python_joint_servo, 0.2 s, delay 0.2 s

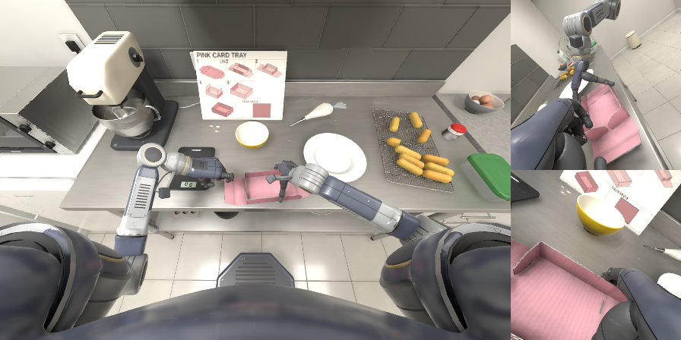R joints 60 46 -108 111 20 -65 59, 423 -96 26, -7 14 -99, 99 11 -5, 96, tips 28 -29 115, 22 107 120, 4 108 128, -17 140 103, -39 125 83. L joints 67 25 -68 101 75 -92 -67, 388 123 84, 3 -26 -97, -11 96 -26, 28, tips 16 -17 106, 16 -77 107, 6 -44 74, -10 -40 66, -22 -39 60. Torso joints 694. Base. Head 0 58. Camera 101 1 641, 53 0 -85, 0 -100 0
right.servo_j([1.050, 0.805, -1.892, 1.931, 0.343, -1.143, 1.025])
right.gripper.move(0.096)
right.move_thumb(0.028, -0.029, 0.115)
right.move_index(0.022, 0.107, 0.120)
right.move_middle(0.004, 0.108, 0.128)
right.move_ring(-0.017, 0.140, 0.103)
right.move_little(-0.039, 0.125, 0.083)
left.servo_j([1.177, 0.433, -1.182, 1.764, 1.301, -1.602, -1.165])
left.gripper.move(0.028)
left.move_thumb(0.016, -0.017, 0.106)
left.move_index(0.016, -0.077, 0.107)
left.move_middle(0.006, -0.044, 0.074)
left.move_ring(-0.010, -0.040, 0.066)
left.move_little(-0.022, -0.039, 0.060)
torso.move(0.694)
base.move(0.000, 0.000, 0.000)
head.move(0.000, 1.013)

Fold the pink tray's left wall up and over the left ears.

right.servo_j([1.044, 0.803, -1.892, 1.921, 0.354, -1.146, 1.023])
right.move_thumb(0.027, -0.020, 0.120)
right.move_index(0.021, 0.097, 0.123)
right.move_middle(0.005, 0.097, 0.130)
left.servo_j([1.172, 0.370, -1.329, 1.685, 1.066, -1.500, -1.198])
left.gripper.move(0.027)
left.move_thumb(0.016, -0.018, 0.106)
left.move_middle(0.006, -0.044, 0.073)
left.move_ring(-0.010, -0.040, 0.065)
left.move_little(-0.021, -0.039, 0.059)
